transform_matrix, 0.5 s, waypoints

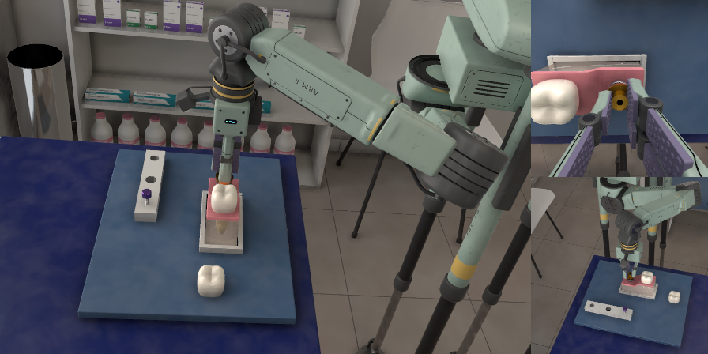R 593 217 116, 1 0 -100, 11 -99 0, 15. Camera 524 1002 725, 0 -79 -62, -99 -9 11
matrix: 0.993 0.113 0.012 0.593 0.113 -0.994 -0.002 0.217 0.012 0.004 -1.000 0.116; gripper: 0.015

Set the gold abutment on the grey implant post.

matrix: 0.994 -0.113 0.005 0.593 -0.113 -0.994 -0.004 0.217 0.005 0.004 -1.000 0.114; gripper: 0.000
